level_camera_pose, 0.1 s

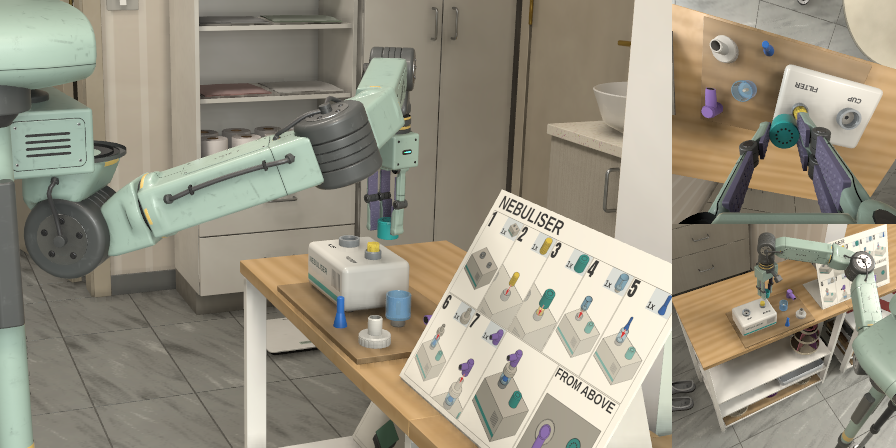R 92 466 1752, 0 100 0, -58 0 81, 33. Camera 624, 0 26 97, 100 -2 0
R523617688500600500442500581033

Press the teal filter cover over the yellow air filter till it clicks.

R519618692500600501442499581021
